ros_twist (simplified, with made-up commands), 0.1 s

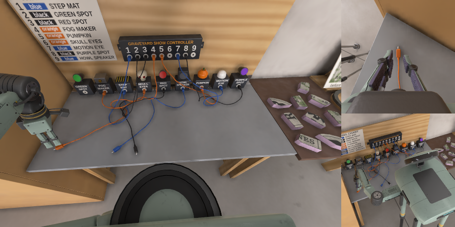R 499 446 69, -12 23 -97, 89 46 0, 26. Base. Head -4 52. Camera 231 -5 543, 61 -4 -79, -7 -100 0

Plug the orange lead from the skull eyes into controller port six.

twist: {linear: {x: 0.008, y: 0.001, z: -0.082}, angular: {x: 0.00, y: 0.00, z: 0.00}}
gripper: {position: 0.026}
cmd_vel: {linear: {x: 0.000, y: 0.000}, angular: {z: 0.00}}
head: {pan: 0.00, tilt: 0.00}
